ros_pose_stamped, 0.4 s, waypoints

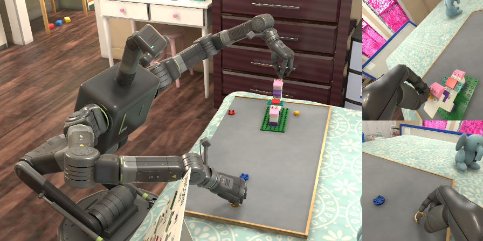R 654 -136 52, -14 48 -86, 96 29 0, 0, tips 16 38 122, 17 56 122, 6 43 72, -10 41 64, -21 39 58. L 557 481 189, 7 -9 -99, -96 25 -9, 0, tips 15 -40 123, 24 -49 125, 6 -51 124, -10 -41 60, -22 -41 54. Base. Camera 1181 -1218 1000, -48 73 -49, 85 52 -5
right_pose: {position: {x: 0.6540, y: -0.1359, z: 0.0518}, orientation: {x: -0.577, y: -0.774, z: -0.155, w: 0.208}}
right_gripper: {position: 0.0000}
right_thumb: {thumb_x: 0.0160, thumb_y: 0.0383, thumb_z: 0.1218}
right_index: {index_x: 0.0168, index_y: 0.0558, index_z: 0.1224}
right_middle: {middle_x: 0.0060, middle_y: 0.0433, middle_z: 0.0722}
right_ring: {ring_x: -0.0098, ring_y: 0.0405, ring_z: 0.0642}
right_little: {little_x: -0.0213, little_y: 0.0390, little_z: 0.0581}
left_pose: {position: {x: 0.5566, y: 0.4814, z: 0.1887}, orientation: {x: -0.608, y: 0.792, z: -0.058, w: 0.001}}
left_gripper: {position: 0.0000}
left_thumb: {thumb_x: 0.0149, thumb_y: -0.0400, thumb_z: 0.1232}
left_index: {index_x: 0.0235, index_y: -0.0490, index_z: 0.1253}
left_middle: {middle_x: 0.0057, middle_y: -0.0506, middle_z: 0.1242}
left_ring: {ring_x: -0.0098, ring_y: -0.0414, ring_z: 0.0605}
left_little: {little_x: -0.0217, little_y: -0.0405, little_z: 0.0543}
base: {forward: 0.0000, left: 0.0000, turn_left: 0.000}

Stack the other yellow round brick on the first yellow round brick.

right_pose: {position: {x: 0.6558, y: -0.1370, z: 0.0462}, orientation: {x: -0.577, y: -0.775, z: -0.156, w: 0.206}}
right_gripper: {position: 0.0105}
right_thumb: {thumb_x: 0.0155, thumb_y: 0.0281, thumb_z: 0.1244}
right_index: {index_x: 0.0150, index_y: 0.0649, index_z: 0.1252}
right_middle: {middle_x: 0.0061, middle_y: 0.0433, middle_z: 0.0747}
right_ring: {ring_x: -0.0097, ring_y: 0.0406, ring_z: 0.0666}
right_little: {little_x: -0.0213, little_y: 0.0390, little_z: 0.0601}
left_pose: {position: {x: 0.5560, y: 0.4818, z: 0.1853}, orientation: {x: -0.608, y: 0.792, z: -0.056, w: 0.000}}
left_thumb: {thumb_x: 0.0159, thumb_y: -0.0410, thumb_z: 0.1228}
left_index: {index_x: 0.0228, index_y: -0.0486, index_z: 0.1244}
left_middle: {middle_x: 0.0057, middle_y: -0.0501, middle_z: 0.1239}
left_ring: {ring_x: -0.0098, ring_y: -0.0413, ring_z: 0.0606}
left_little: {little_x: -0.0212, little_y: -0.0405, little_z: 0.0538}
